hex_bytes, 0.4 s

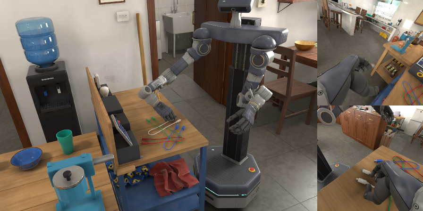R 35 794 1342, 33 90 29, 66 0 -75, 12, tips 17 28 107, 17 66 108, 6 44 74, -10 40 66, -22 39 60. L 318 666 1038, -82 57 3, 4 0 100, 60, tips 15 -9 125, 21 -84 126, 4 -85 125, -12 -85 122, -28 -87 109. Base. Camera 815, -3 46 89, 100 6 0

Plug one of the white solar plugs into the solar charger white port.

88A7C891F80E7FF7E4DEF8008008008008008008008008008008008008008008008008008008008008005FD800800800800800800800800800800800800800800800800800800
